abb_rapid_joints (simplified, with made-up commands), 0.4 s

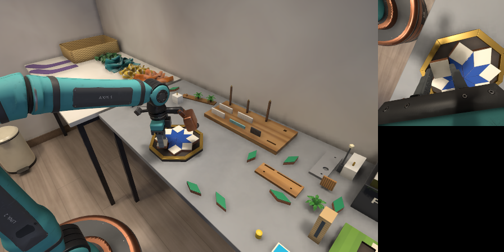R joints -23 -10 120 0 69 47, 498 188 60, 0 0 -100, 41 91 0, 40. Base. Camera 387 -508 637, 25 77 -59, 94 -35 -5
MoveAbsJ [-23.3,-9.8,120.2,0.0,69.3,47.3], v10, fine, tool0;
g_MoveTo 40.5;
Set_base [0.0,0.0,0.0];

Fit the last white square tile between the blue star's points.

MoveAbsJ [-23.4,-9.5,120.8,0.1,68.5,47.4], v10, fine, tool0;
g_MoveTo 36.6;
Set_base [0.1,-0.1,0.0];
